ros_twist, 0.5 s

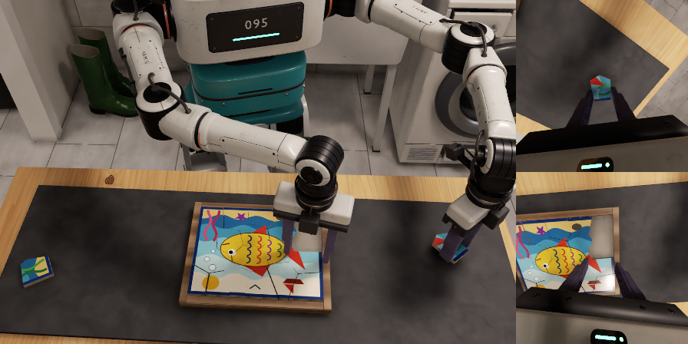R 562 5 61, 0 0 -100, 48 88 0, 64. L 611 292 49, 0 0 -100, -42 91 0, 43. Base. Camera 1055 -203 916, -63 14 -76, 22 97 0

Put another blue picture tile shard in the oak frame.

right_twist: {linear: {x: -0.038, y: -0.177, z: 0.019}, angular: {x: 0.00, y: 0.00, z: -0.86}}
right_gripper: {position: 0.064}
left_twist: {linear: {x: -0.028, y: -0.089, z: 0.052}, angular: {x: 0.00, y: 0.00, z: 0.30}}
left_gripper: {position: 0.033}
cmd_vel: {linear: {x: 0.000, y: 0.000}, angular: {z: 0.000}}
